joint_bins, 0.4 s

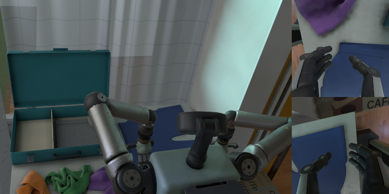R joints 135 71 -139 138 -77 5 -21, 348 -339 102, -1 0 -100, -99 13 1, 45, tips 0 -32 145, 23 31 146, 0 31 146, -23 31 146. L joints 114 17 -118 117 -61 11 8, 432 54 87, 0 -1 -100, 100 1 0, 44, tips 0 32 145, 23 -30 147, 0 -30 147, -23 -30 147. Torso joints 664. Base. Camera -599 484 1320, 75 -29 -59, -27 -95 13

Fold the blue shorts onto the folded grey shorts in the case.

86 157 144 122 124 95 79 91 128 128 128 128 128 128 128 128 128 128 128 128 116 121 122 120 134 117 126 91 128 128 128 128 128 128 128 128 128 128 128 128 128 128 128 128
